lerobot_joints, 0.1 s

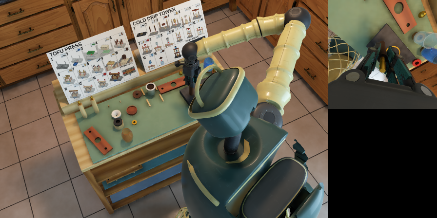R joints 115 72 48 125 86 73 -140, 559 -385 163, -2 -2 -100, 19 -98 1, 20. Torso joints 727. Base. Camera -193 465 1627, 42 -36 -83, -71 -70 -6
{"j1.pos": 115.3, "j2.pos": 72.3, "j3.pos": 48.2, "j4.pos": 125.1, "j5.pos": 86.1, "j6.pos": 72.7, "j7.pos": -140.4, "grip.pos": 18, "t1.pos": 726.6, "forward.pos": 0.0, "left.pos": 0.0, "turn_left.pos": 0.0}

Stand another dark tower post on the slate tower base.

{"j1.pos": 114.8, "j2.pos": 72.2, "j3.pos": 47.9, "j4.pos": 125.0, "j5.pos": 85.7, "j6.pos": 72.1, "j7.pos": -140.3, "grip.pos": 8, "t1.pos": 726.6, "forward.pos": 0.0, "left.pos": 0.0, "turn_left.pos": 0.0}
